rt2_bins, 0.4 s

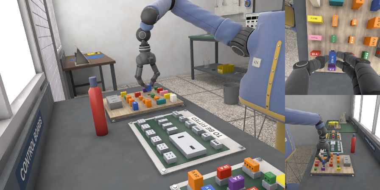R 637 -307 1021, 0 0 -100, 100 6 0, 17, tips 0 -20 175, 15 19 177, -15 19 177. Base. Camera 932 838 1330, -21 -93 -30, -96 25 -11

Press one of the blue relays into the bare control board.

0 132 155 153 129 128 170 252 128 128 128 128 128 128 128 128 128 128 128 128
